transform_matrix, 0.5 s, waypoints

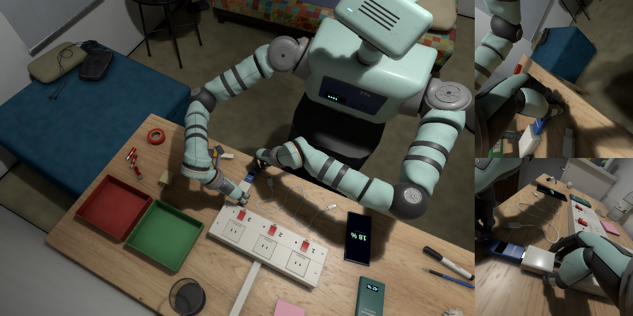R 513 -193 15, -33 9 -94, 28 96 -1, 24, tips 7 22 103, 22 61 106, 5 55 105. L 395 -168 15, 14 -3 -99, 20 98 0, 0, tips 12 -36 105, 20 -41 105, 6 -44 106. Camera 856 -23 881, -45 -23 -86, -46 89 0
right matrix: -0.900 0.280 -0.334 0.513 0.267 0.960 0.086 -0.193 0.345 -0.012 -0.939 0.015; gripper: 0.024; thumb: 0.007 0.022 0.103; index: 0.022 0.061 0.106; middle: 0.005 0.055 0.105
left matrix: -0.969 0.200 0.142 0.395 0.199 0.980 -0.026 -0.168 -0.144 0.003 -0.990 0.015; gripper: 0.000; thumb: 0.012 -0.036 0.105; index: 0.020 -0.041 0.105; middle: 0.006 -0.044 0.106

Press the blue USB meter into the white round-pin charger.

right matrix: -0.901 0.280 -0.332 0.513 0.266 0.960 0.086 -0.193 0.343 -0.010 -0.939 0.015; gripper: 0.009; thumb: 0.013 0.051 0.092; index: 0.018 0.041 0.100; middle: 0.004 0.044 0.099
left matrix: -0.969 0.201 0.142 0.396 0.199 0.980 -0.026 -0.168 -0.144 0.003 -0.990 0.015; thumb: 0.013 -0.039 0.104; middle: 0.005 -0.042 0.105
